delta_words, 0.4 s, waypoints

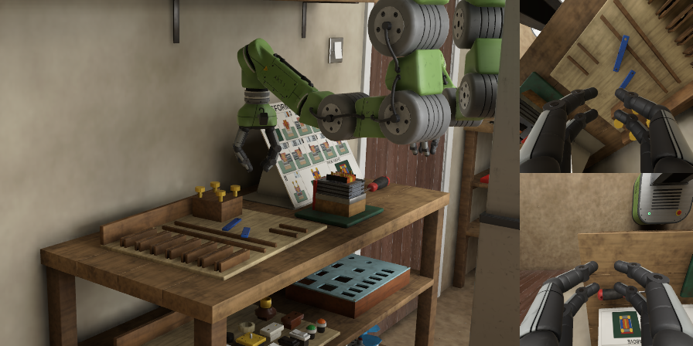R 488 401 2097, 0 100 0, -59 0 -81, 22, tips 18 -19 147, 18 19 147, -18 19 147, -18 -19 146. L 0 372 1715, 1 100 0, -98 1 -18, 24, tips 19 20 147, 18 -20 147, -18 -20 147, -18 20 147. Base. Camera 536, 0 22 97, 100 -2 0

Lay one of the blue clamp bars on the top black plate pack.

R right 0 open 1t500499500i500500500m500500500r500500501 L left 68 down 104 near 20 cw 28 tipleft 1t500501500i500500500m500500500r500500500 B500500500
